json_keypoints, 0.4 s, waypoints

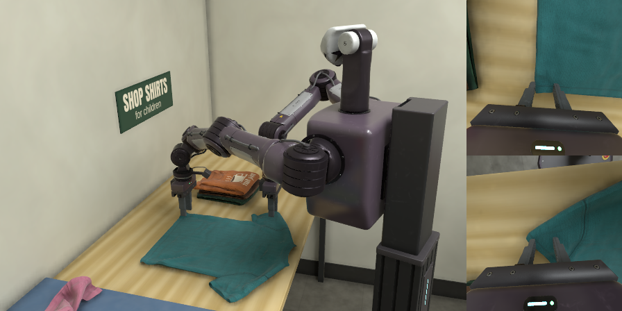R 383 -129 811, 0 0 -100, -32 95 0, 35. L 642 37 814, 0 0 -100, -31 95 0, 36. Base. Camera -372 1061 1539, 57 -74 -35, -80 -60 -4
{"right": {"points": [383.2, -129.2, 930.5, 392.1, -155.4, 810.5, 374.4, -103.0, 810.5]}, "left": {"points": [642.3, 37.4, 934.4, 633.4, 64.0, 814.3, 651.0, 10.8, 814.4]}, "base": [0.0, 0.0, 0.000]}

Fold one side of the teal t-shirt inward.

{"right": {"points": [383.3, -129.1, 914.1, 392.2, -155.2, 794.0, 374.5, -102.8, 794.1]}, "left": {"points": [641.4, 37.7, 914.4, 632.7, 64.3, 794.4, 650.3, 11.0, 794.4]}, "base": [0.0, 0.1, -0.001]}
